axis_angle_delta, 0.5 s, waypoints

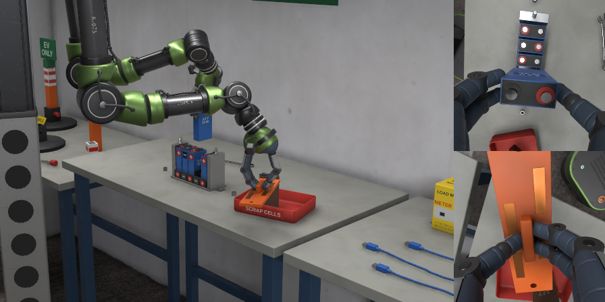R 485 -261 140, 0 0 -100, -82 58 0, 6, tips 0 -13 145, 12 10 146, -12 10 146. L 454 174 244, -11 23 -97, 90 44 0, 50, tips 0 33 145, 12 -34 147, -12 -34 146. Base. Camera -117 -1840 708, 30 92 -27, 95 -31 0

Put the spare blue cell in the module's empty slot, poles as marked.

right position: 0.0 0.0 0.1; gripper: 0.0; thumb: 0.0 1.3 -0.5; index: 0.0 -1.3 -0.6; middle: 0.0 -1.3 -0.6
left position: 0.2 -0.2 -8.9; rotation: -0.71 -0.04 -0.70 1.5; gripper: 3.5; thumb: 0.0 -2.1 -0.6; index: 0.0 1.8 -0.4; middle: 0.0 1.9 -0.4
base: 0.0 0.0 0.0
